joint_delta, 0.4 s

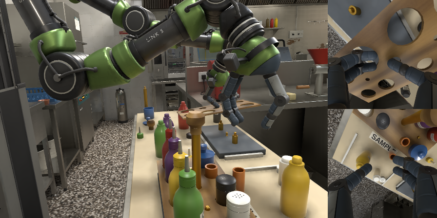R joints 13 15 103 -22 -84 -148, 575 -375 1106, 0 0 -100, -66 75 0, 39, tips 0 -29 145, 12 28 146, -12 28 146. L joints -22 52 28 -15 -111 -23, 660 23 1029, 10 -3 -99, -72 69 -9, 17, tips 0 17 129, 12 -17 131, -12 -17 131. Torso joints 813. Base. Camera 366 -790 1238, 9 97 -23, 99 -11 -5

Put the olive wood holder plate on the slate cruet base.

R500500500500500500501t500500500i500500500m500500500 L455497539355522227485t500495498i500503499m500502499 B500500500
